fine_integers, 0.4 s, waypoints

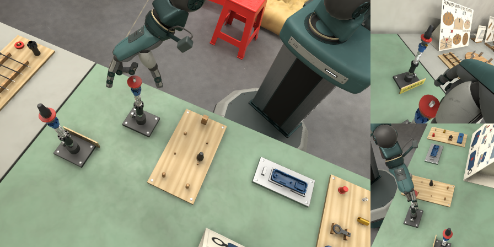R 646 -173 198, 17 20 -96, 79 -62 1, 70, tips 16 -10 123, 16 105 124, 6 44 74. Camera 831 161 718, -35 -30 -89, -75 66 7
64613,-17266,19814,-27072,-13222,-3717,6975,1605,-1036,12335,1564,10484,12369,637,4394,7430

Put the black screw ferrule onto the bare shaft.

64614,-17263,21016,-27088,-13214,-3707,5305,1508,-104,12406,1459,9410,12557,638,4401,7384
